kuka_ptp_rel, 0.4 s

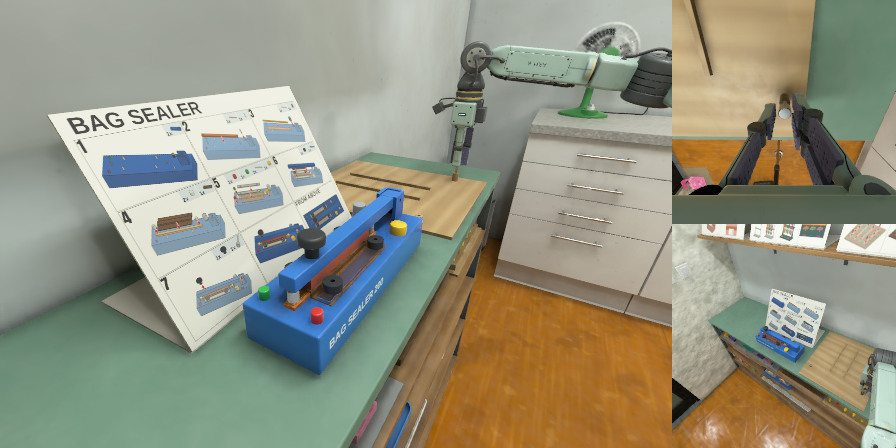R joints 50 101 -90 63 -80 95 14, 836 -199 71, 0 0 -100, -1 -100 0, 20. Torso joints 606. Base. Camera 657 745 323, 46 -77 -45, -86 -51 0

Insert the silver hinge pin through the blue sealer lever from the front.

GRIP(0.4)
